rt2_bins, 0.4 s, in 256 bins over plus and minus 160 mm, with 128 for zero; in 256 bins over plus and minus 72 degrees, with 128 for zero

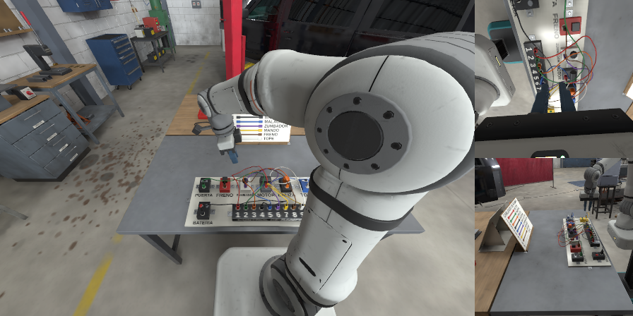R 409 159 1145, 0 -24 -97, 100 0 0, 18. Base. Head 0 46. Camera 4 150 1561, 70 0 -72, 0 -100 0

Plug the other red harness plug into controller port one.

0 148 120 159 140 128 128 214 128 128 128 128 128
